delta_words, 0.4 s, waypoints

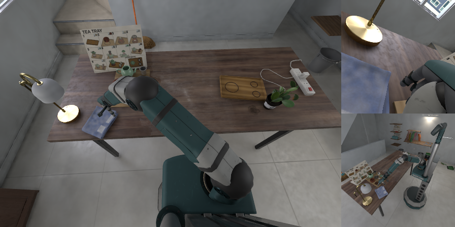R -388 763 472, -6 100 -1, -75 -4 66, 72, tips 15 -12 123, 15 106 124, 6 44 75. Base. Head 0 60. Camera 848, 0 87 50, 100 0 0

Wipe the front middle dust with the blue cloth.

R left 65 up 2 near 54 tipaway 2 ccw 10 tipright 1t500500500i500499500m500500500 B500500500
